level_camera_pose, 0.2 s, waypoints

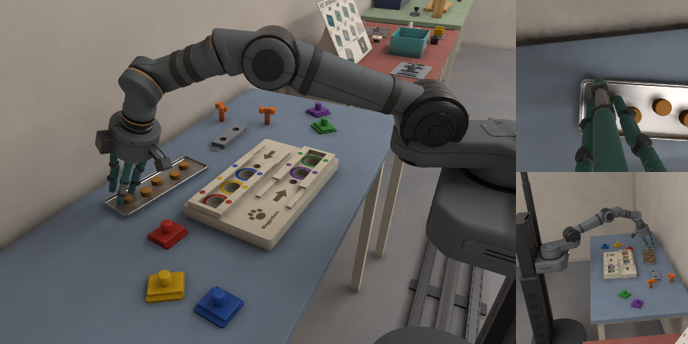R -312 526 743, -36 92 14, -12 -19 97, 31. Base. Camera 555, 0 54 84, 100 0 0
R422632436464592514488481597031 B500500500

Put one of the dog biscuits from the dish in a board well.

R423628435464592514488481597029
